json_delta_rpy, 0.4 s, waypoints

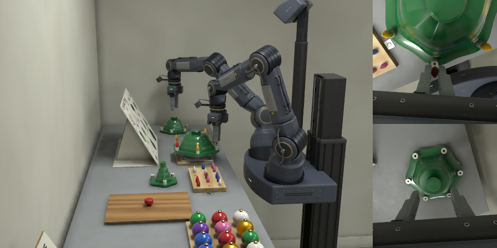R 459 -551 983, 0 0 -100, -34 -94 0, 54. L 310 -28 957, 1 0 -100, -50 -87 0, 12. Base. Camera 605 1850 1524, -8 -96 -26, -100 9 0

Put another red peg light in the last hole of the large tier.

{"right": {"position": {"x": 0.1, "y": 0.0, "z": -0.1}}, "left": {"position": {"x": 1.4, "y": 0.1, "z": -11.3}, "rotation": {"roll": 0.1, "pitch": 0.0, "yaw": -0.1}, "grip": 0.07}}
